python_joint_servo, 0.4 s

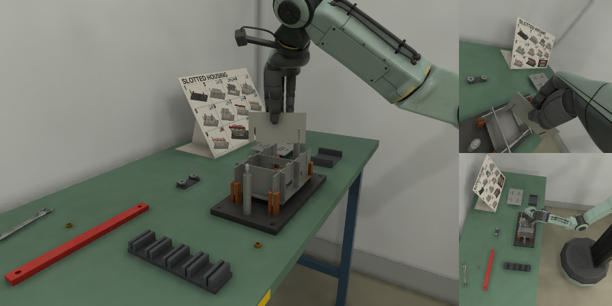R joints -10 36 90 -41 -108 57, 715 -13 223, 3 -4 -100, 41 -91 5, 0, tips 20 48 148, 26 66 150, 5 63 149, -16 60 145. Torso joints 692. Base. Camera 494 685 390, 41 -85 -33, -90 -43 -2
arm.servo_j([-0.177, 0.627, 1.562, -0.711, -1.890, 0.990])
arm.gripper.move(0.000)
arm.move_thumb(0.020, 0.048, 0.148)
arm.move_index(0.026, 0.066, 0.150)
arm.move_middle(0.005, 0.063, 0.149)
arm.move_ring(-0.016, 0.060, 0.145)
torso.move(0.692)
base.move(0.000, 0.000, 0.000)

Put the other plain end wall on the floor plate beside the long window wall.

arm.servo_j([-0.042, 0.678, 1.395, -0.744, -1.907, 1.189])
arm.move_thumb(0.022, 0.070, 0.139)
arm.move_index(0.026, 0.053, 0.144)
arm.move_middle(0.006, 0.056, 0.146)
arm.move_ring(-0.016, 0.057, 0.143)
base.move(0.000, 0.000, 0.001)
